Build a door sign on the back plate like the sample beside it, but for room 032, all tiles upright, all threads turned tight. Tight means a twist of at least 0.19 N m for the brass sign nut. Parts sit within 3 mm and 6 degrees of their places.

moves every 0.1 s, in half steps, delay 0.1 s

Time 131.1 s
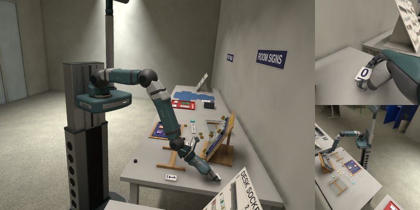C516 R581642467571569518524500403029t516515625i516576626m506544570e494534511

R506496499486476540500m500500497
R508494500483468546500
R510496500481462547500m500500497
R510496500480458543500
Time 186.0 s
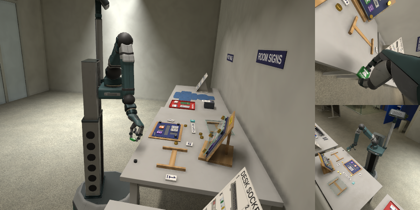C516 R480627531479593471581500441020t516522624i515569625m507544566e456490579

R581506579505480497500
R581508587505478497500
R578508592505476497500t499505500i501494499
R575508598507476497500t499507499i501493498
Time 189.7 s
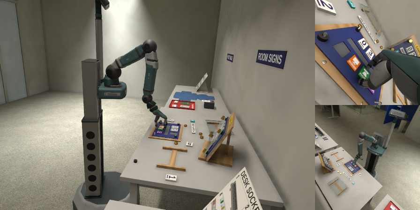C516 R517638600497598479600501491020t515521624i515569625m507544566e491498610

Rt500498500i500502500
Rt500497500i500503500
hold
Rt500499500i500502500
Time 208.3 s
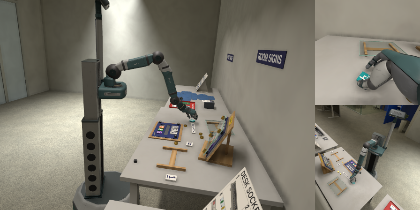C516 R585637660522588542590498456027t516518624i516575625m507544571e504515644

R506494511440430517500t499501500
R502498511442426507500
R500498510443424499500m500500501
R498500510445424491500
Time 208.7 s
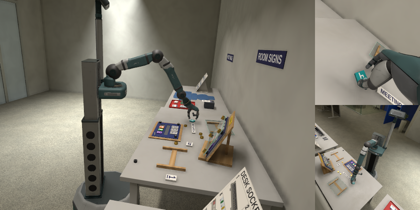C516 R585637660501600505600499505026t515518624i516575625m506544573e504514646

R496502511446424484500
R492504509447428478500
R491504506450436472500
R491502504462450474500
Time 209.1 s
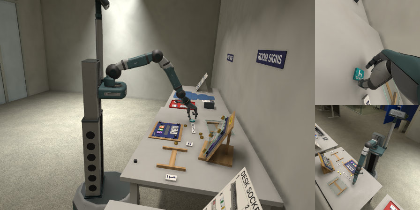C516 R585637661519594472584499555026t515519624i516576625m506544574e503514649

R493502505472466478500
R498502502486482487500
R498502500495494495500
hold
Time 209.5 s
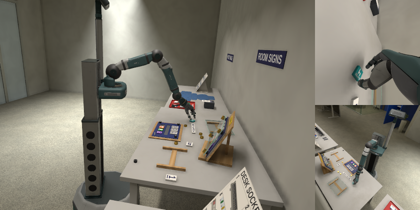C516 R585637661538585463570500571026t515519624i516576625m506544574e503514650

hold
R500520500t500497500i499502500
R500538500502502500500
R498532500
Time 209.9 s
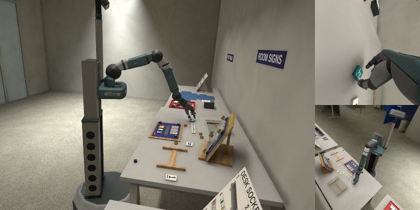C516 R584639661538585463570500571027t515517624i515576625m506544574e504517650

Ri500501500
hold
R500502500
Rt501505500i500495500
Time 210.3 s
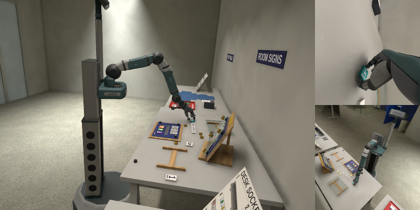C516 R584642661537585463571500571030t514516624i515577625m506544574e504518650

hold
Ri500495500
Rt501505500i500494500
Rt501505500
Rt501505500i500494500
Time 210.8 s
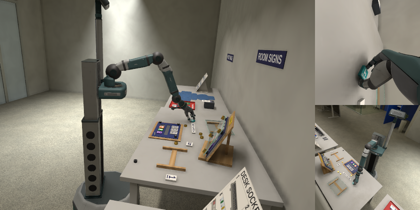C516 R584642661537585463571500571022t514521625i515572626m506544574e504518650

Rt501505500i500494500
Rt501502499i500497499
Rt501506498i501493498m500500499
Rt502510498i502490497m500500497
R500500500502502502500t502511498i502489498
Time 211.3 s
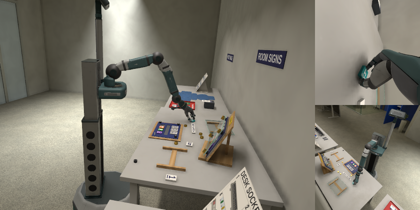C516 R585642661538585463571499571019t514523624i515569625m506544573e504518650

R502500498509510508500m500500497
R505498497517520516500m500500497
R507498495526532521500t501509498i501491498m500500497
R507498495532542524500t501511498i501490498m500500497
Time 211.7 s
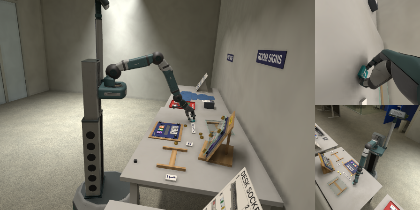C516 R585642661525592469580499561018t515523624i515569625m506544569e504518649

R507500495535546521500t501509498i501491498m500500497
R505500495535548519500t501506499i501494499m500500497
R503500493534548515500t501505499i500495499
R503500493535550511500t501506499i500494499m500501498
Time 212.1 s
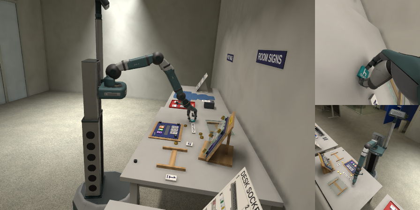C516 R585641661504599487595500531019t515523624i515569625m506544565e505518647

R503502493535550507500t501507499i501493499
R502502492534548504500t501506499i501494499
R499502494530542502500t501505499i501496499m500500501
R499502494522532500500t501506499i501495499
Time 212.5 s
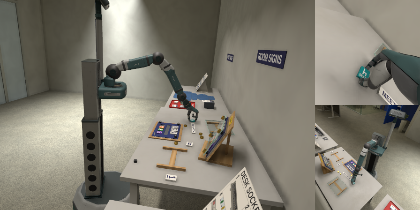C516 R585642660500599511600500498019t515522624i515569625m506545564e505518645

R501500496512518500500t501507499i501493498
R500496498t501508499i501492498m500500499
R500474500t501504499i500496499
R500450500500500500500m500500501
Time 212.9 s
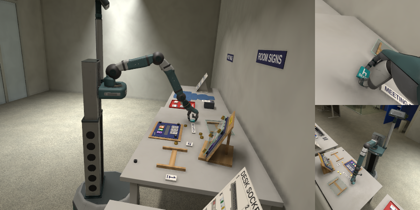C516 R585640660501599516600500490019t515522624i516569625m506545564e505517645

R500438500
R500440500t500505500
R500464500
hold
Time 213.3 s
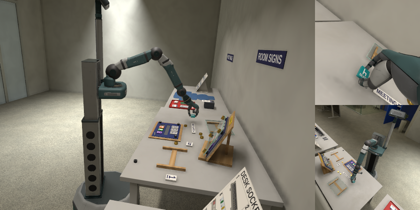C516 R585629660502599516599500490020t515522624i515570625m506545566e501508644

R500500500
hold
R500498500
R500492500e500492500
R500480500e500478500
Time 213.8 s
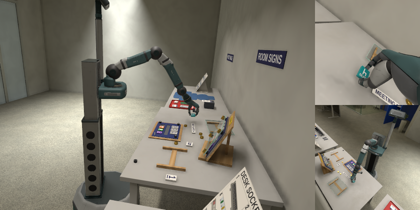C516 R585629660501599516600500490020t515522625i515570625m506545566e501508644

R500464500e500464500
R500450500e498452500
R500442500e496444499
R500444500e496446499
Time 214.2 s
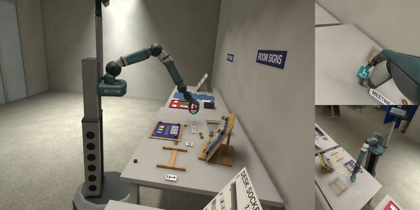C516 R585620660501599516600500490020t515522625i515570625m506545566e501499644

R498452500e498454500
R500460500e500460500
R500462500e502460500
R500458500e502456500
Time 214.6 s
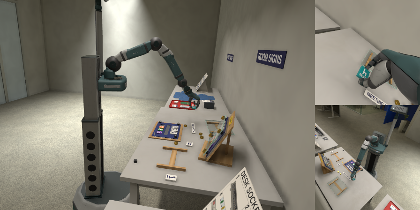C516 R585611660501599516600500490020t515522625i515570625m506545566e500490644

R500454500e500454500
R500456500e500456500
R500462500e502460500
R500470500e504466501
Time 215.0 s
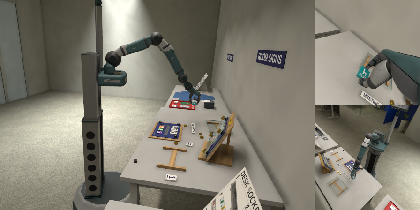C516 R585602660501599516600500490020t515522625i515570625m506545566e501481644

R500482500e504480501
hold
hold
R479512482500502500500
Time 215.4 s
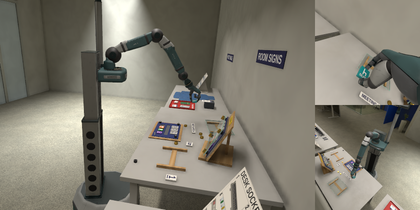C516 R585599660501599516600500490020t515522625i515570625m506545566e501478645

R457526461498504500500
R437538445498504500500
R428542441496504499500
R422548440496506501500
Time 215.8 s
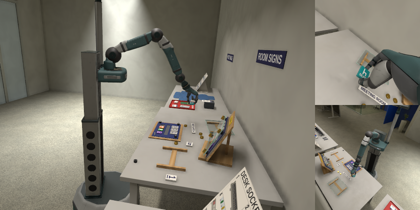C516 R576604652502599515599500488020t515522625i515570625m506545566e501477640

R420550442496506501500
R417550443496506501500
R416548447495506503500
R414550449497506504500t499505499m500499501
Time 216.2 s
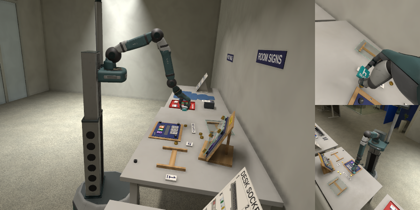C516 R559615641502599512599500483020t515522625i515570625m506545566e502479635

R413550453496506501500
R413550455496506501500
R411550456496506501500
R408552460496506501500
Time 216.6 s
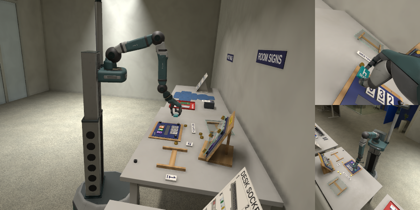C516 R542625631502600509598500479019t514523624i515570625m506544567e505486628

R411550467498506502500
R422544473497506504500
R437534478498504502500
R462520487
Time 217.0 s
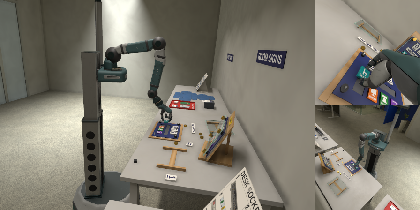C516 R525634625501600507597501475019t514523624i515570625m506544567e507495622

hold
R498500498500500502500
hold
hold
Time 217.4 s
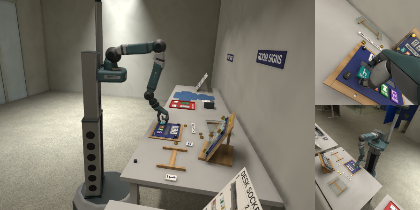C516 R521636624500600507597501475019t514523624i515570625m506544567e507496622

R502506500501500496500
R502510502499502494500
R500514502
R500510500500500498500
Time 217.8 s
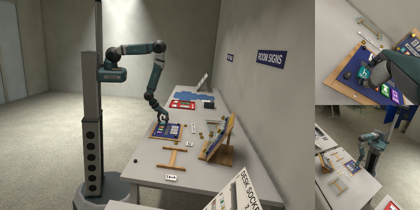C516 R521637624503600507597499474019t514523624i515570625m506544567e507499622

R498506500
R498502502
R496500501
hold
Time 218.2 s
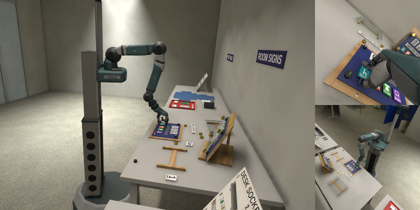C516 R521639624503600507597499474019t514523624i515570625m506544567e508500622

R498500498500500502500
R501500496501500506500t502504499
R501500494501502506500
R501500494
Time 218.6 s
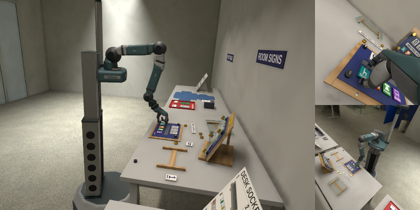C516 R521639624501600507597501474019t514523624i515570625m506544567e507499621

hold
hold
Rt500504499
hold
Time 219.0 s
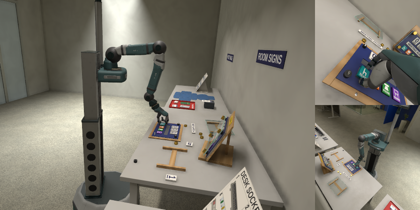C516 R521639623500600507596502473019t515523624i515570625m506544567e507499621

hold
Rt500502500i500498500
Rt500500501i500500501
Rt500498500i500502500
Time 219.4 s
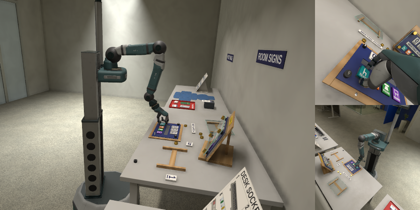C516 R521639623500600507596502473019t515522624i515570625m506544567e507499621

R500502498t500497500i500504500
hold
hold
hold
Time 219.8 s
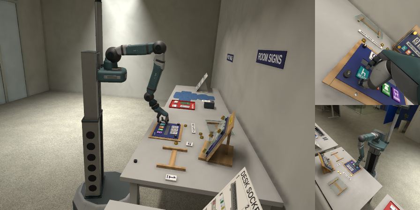C516 R521639623500600507596502473024t515519624i516573625m506544567e507499621

hold
Ri500503500
hold
R500490500
R500472500i499503500
R500468500i499501500m500500502
R500480500m500500505
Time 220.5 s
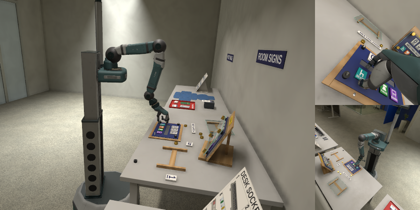C516 R521635623500600507596502473025t515519624i515576625m506544567e506495621

Rm500500505
Rt500499500m500500504
Rm500500503
R515502499500498500500t501504500i501497500
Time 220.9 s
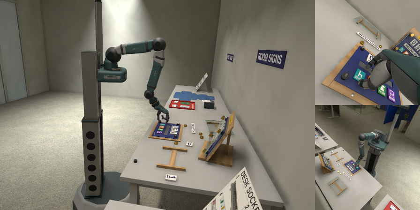C516 R521634623500600507596502473026t515519624i515576625m506543573e506494621

R543502498498496500500t502514498i502487498m500500499
R574504496498494500500t501506499i501495499m500500501
R595504494498494500500t501515497i501485497m500500498
R605504494496492499500t499493501i499506501m500500501
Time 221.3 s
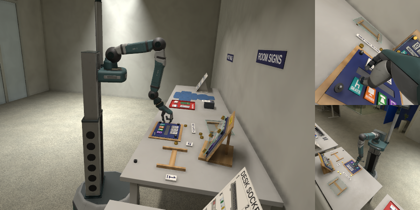C516 R534635622500600506597502477010t516529623i516566624m506543573e506494622

R607504494496492499500
R609504496496492499500i499509502
R609504496496492499500
R608502498496492499500
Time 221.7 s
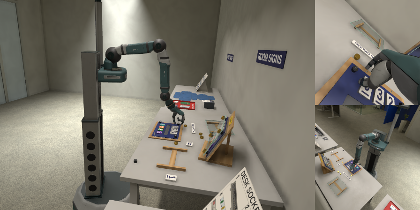C516 R556636621499600503598501482022t515521624i515573625m506543574e507497624

R608504498496494499500
R600502499496494497500
R584502498498494498500
R557502499498496500500
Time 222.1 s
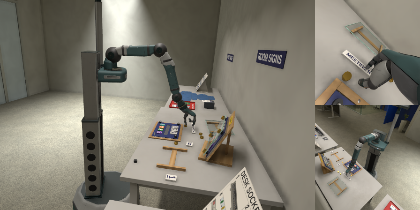C516 R576636621500600501599501487022t515521624i515573625m506543574e509504625

R529500499
R506500501
hold
hold
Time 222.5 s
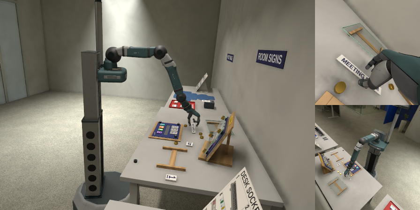C516 R580636621499600500599501488022t515521624i515573625m506543574e509506626

hold
R503520496500500498500t500502500i500499500
R503536494t500501500
R501532496
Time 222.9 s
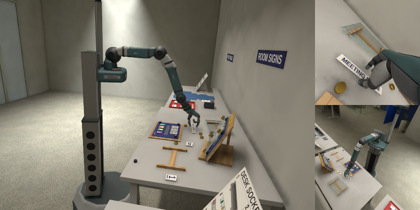C516 R580640620500600500599500487021t515522624i515572625m506543574e509510625

R500512498
hold
R498500500500500500500
Rt500504500i500495500
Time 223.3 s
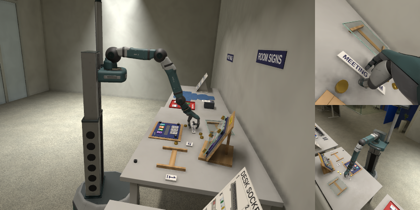C516 R580642620500600500599500487021t515522624i515572625m506543574e509512625

hold
Rt500504500i500494500
Rt500504500i500494500
Rt500504500i500494500
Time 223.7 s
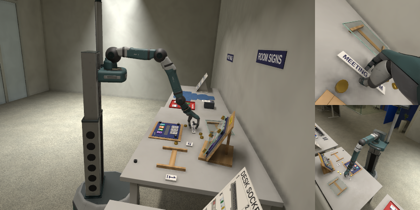C516 R580641620500600500599500487013t515526624i515566626m506543574e509511625

Rt500504500i500494500
R500502500t500499500i500498499
Rt500504499i500494498
Rt500508498i501491497m500500497
Rt501511497i502490497
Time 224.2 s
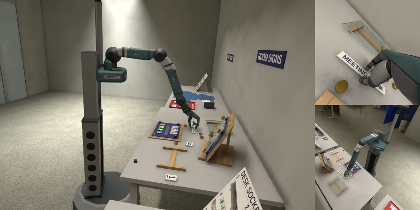C516 R580642620500600500599500487010t515527624i515563625m506543574e509512625

R500496500m500500497
R500472500i502490497m500500497
R498446498i501490497m500500497
R478432490498500500500m500500497
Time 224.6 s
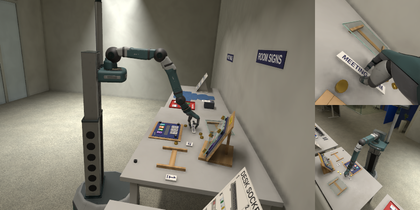C516 R580638620500600500599500487009t515529624i516563625m506543570e509506625

R453438479
R429460468496502501500m500500497
R410486460496504501500
R396500460494504501500
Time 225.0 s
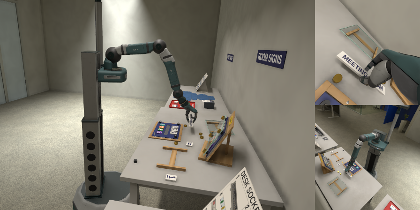C516 R570628615500600498599499487009t515528624i515563625m506544566e506493622

R393502461494502501500m500501497
R395500466493502503500
R394502469493504503500
R393506473493504503500
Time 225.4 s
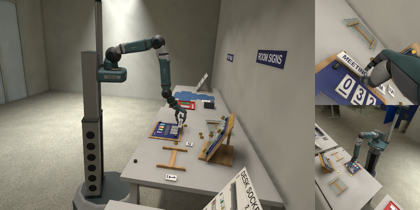C516 R548628608500600493599499484010t515528624i515563625m506544563e503488615

R398514478493502503500
R427532486496502501500
R461546492
R484536497
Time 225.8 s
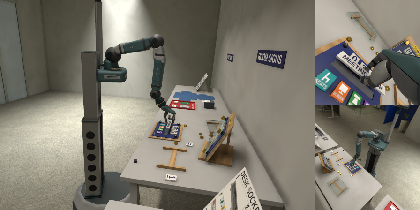C516 R530632604499599490598499483010t515528624i515563625m506545563e503493611

hold
hold
hold
R499494496494498491500
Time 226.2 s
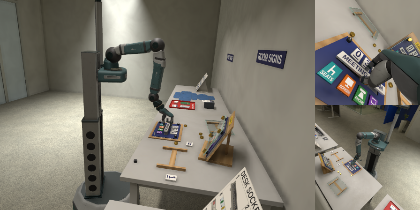C516 R529635604499599490598499482010t515528624i515563625m506545563e504495610

R499490494490498480500
R497496495491500482500
R496506497496500491500
R500514498
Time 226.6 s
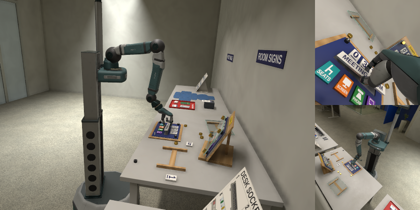C516 R529634603509598485598488484010t515528624i515563625m506545563e504498609

R500516500
R500516500
R500516500
R502510502
